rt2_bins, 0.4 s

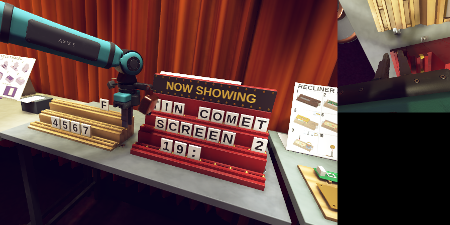R 391 -354 116, 0 -1 -100, 98 -21 0, 20. Camera -261 -570 400, 94 9 -32, 12 -99 9

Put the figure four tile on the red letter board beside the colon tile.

0 141 202 128 128 128 128 209
